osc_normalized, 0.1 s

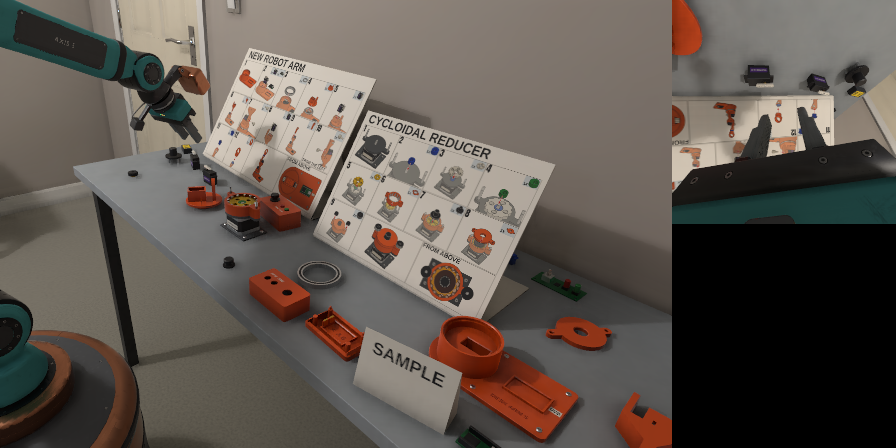R 630 -46 132, 59 -5 -80, 7 100 -1, 38. Camera -304 -900 508, 81 36 -45, 43 -90 5

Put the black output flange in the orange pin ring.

[0.067, 0.135, -0.019, 0.004, 0.004, -0.019, 0.31]
